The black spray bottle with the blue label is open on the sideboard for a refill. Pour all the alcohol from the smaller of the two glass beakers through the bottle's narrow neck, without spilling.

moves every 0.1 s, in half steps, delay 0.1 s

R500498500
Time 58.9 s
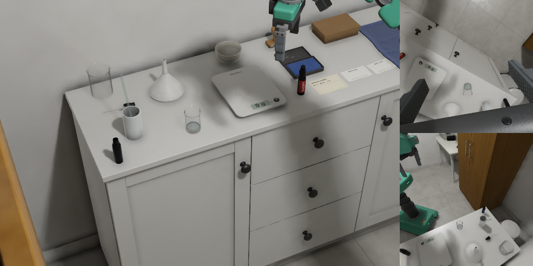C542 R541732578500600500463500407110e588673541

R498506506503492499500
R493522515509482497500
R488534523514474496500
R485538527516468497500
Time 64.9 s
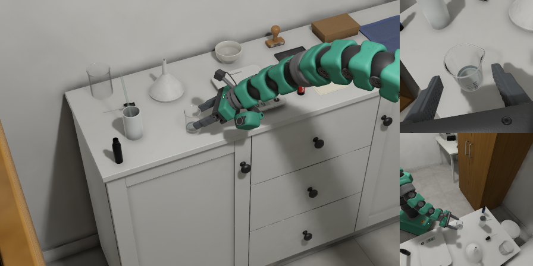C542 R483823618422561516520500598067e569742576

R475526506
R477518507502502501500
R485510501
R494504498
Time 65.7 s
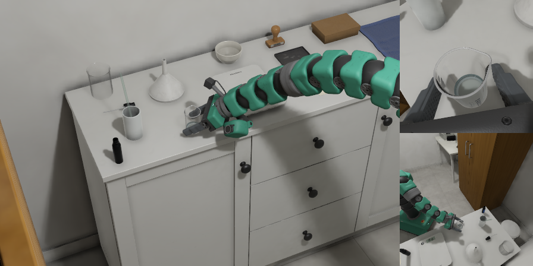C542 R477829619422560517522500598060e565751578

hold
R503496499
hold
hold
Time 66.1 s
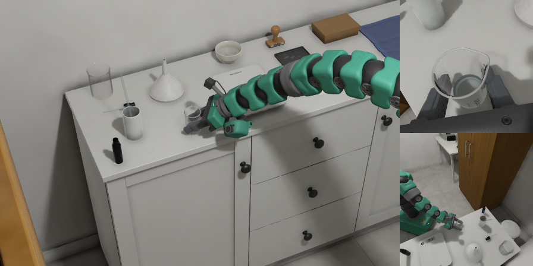C542 R477829619422560517522500598045e565751578

hold
hold
hold
R501494498
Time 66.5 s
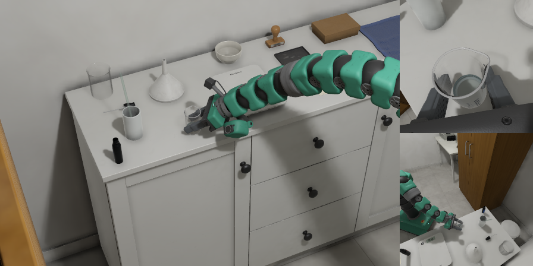C542 R477829619422560517522500598045e565751578

hold
hold
hold
R497482495500502500500
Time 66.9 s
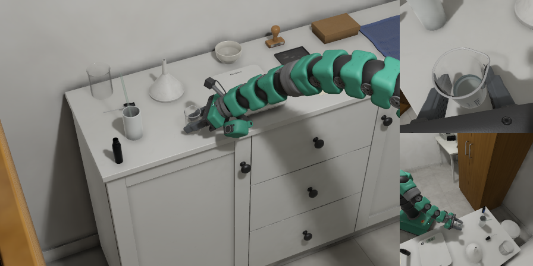C542 R477829619422560517522500598045e565750577

R492468491498504499500
R485464482490506499500
R479470474481508500500
R470468465476512503500
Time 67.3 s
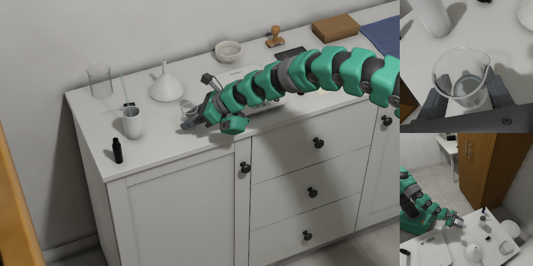C542 R474824616423562517525505597045e563746575

R461466460474516502500
R453466451474520502500
R447468444473522504500
R441470443475524506500
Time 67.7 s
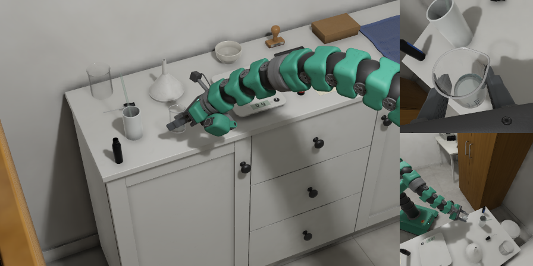C542 R465817606424563514537525590045e557741569

R437472443475524506500
R433474440477524507500
R432474439478524510500
R430476439478524510500
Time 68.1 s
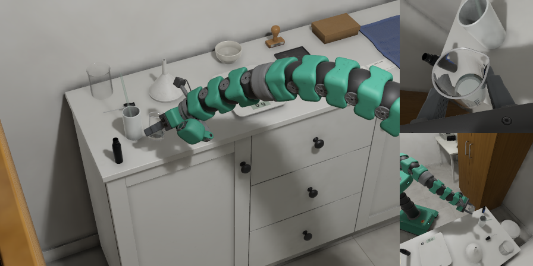C542 R451812593424562516551542575045e548740559

R427480440477524511500
R425484441477522513500
R423486445477520513500
R423490451474518515500
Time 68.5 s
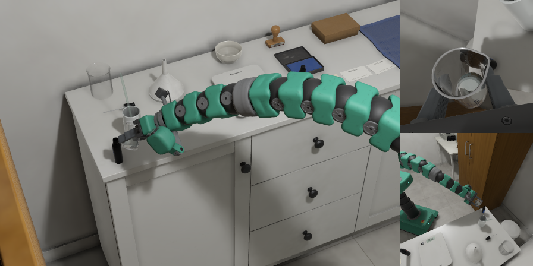C542 R435809580422559518558558557045e538743547

R426494463475516517500
R440506478478510516500
R454506493480506515500
R468508506485502514500
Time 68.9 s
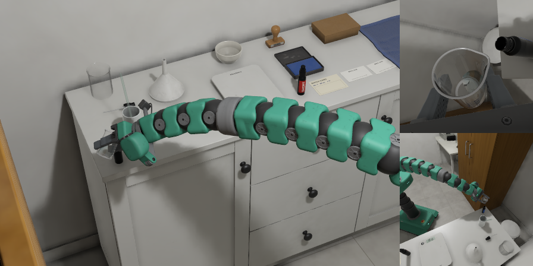C542 R420809574418554517556573540045e528755540

R480508510488500511500
hold
R499496504
hold
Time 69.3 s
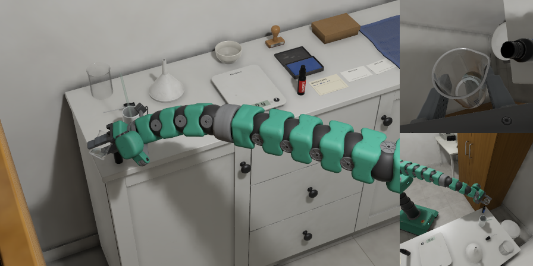C542 R416811575415550513552579534045e527766543

hold
hold
hold
hold
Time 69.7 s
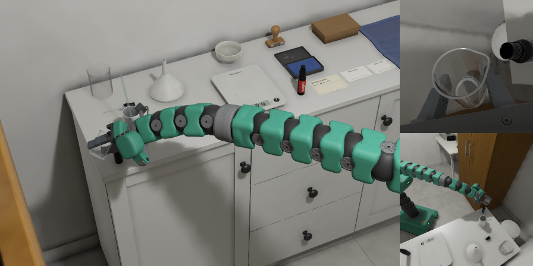C542 R416811575415550513552579534045e527766543

R502498501
hold
hold
hold
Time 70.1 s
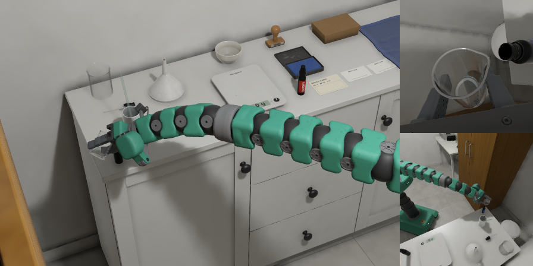C542 R416811575415550513552578534045e527766543

hold
hold
hold
hold
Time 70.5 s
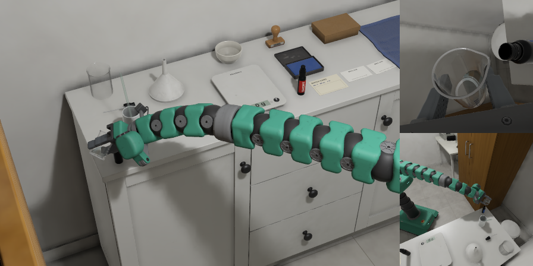C542 R416811575415550513552578534045e527766543

hold
hold
R503496499496498505500
R502496501492498510500
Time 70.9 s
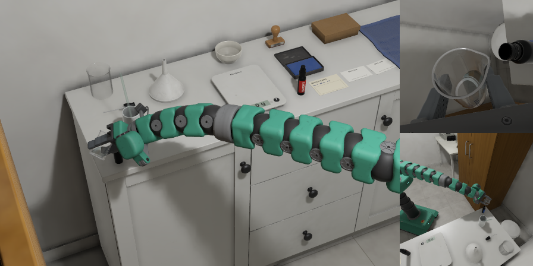C542 R416811575414550513551579534045e527766543

R504496501491498510500
R502496501489498509500
R502496501489498509500
R502498501489500507500
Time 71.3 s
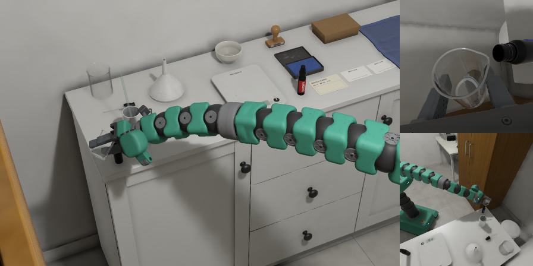C542 R416812576411545509545585528045e529766548

R502498501492500506500
R500498500494498504500
hold
R502496501
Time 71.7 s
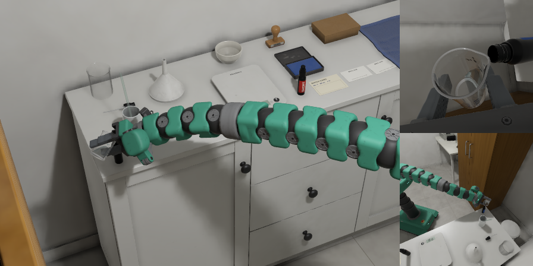C542 R416812576409542506542588523045e530768551

hold
hold
hold
hold
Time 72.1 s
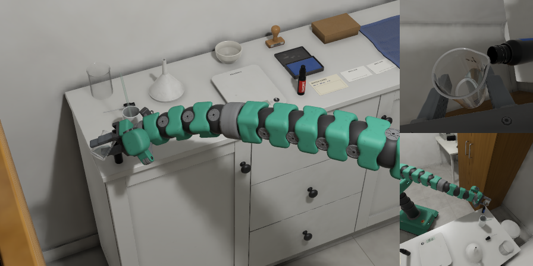C542 R416812576409542506542588523045e531769551

R501496498
hold
hold
hold
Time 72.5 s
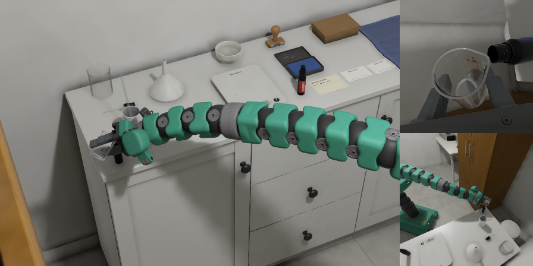C542 R416812576409542506542588523045e531769551

hold
hold
hold
hold
